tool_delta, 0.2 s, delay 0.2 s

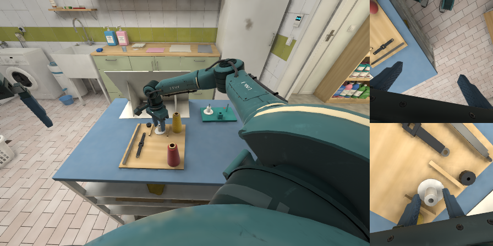R -130 470 496, 0 100 0, -75 0 66, 44. L -348 191 179, 0 100 0, -72 0 -69, 110. Base. Head -44 42. Camera 509, 0 67 74, 100 0 0

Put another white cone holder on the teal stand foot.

R500500512500500500500 L500500500 B500500500
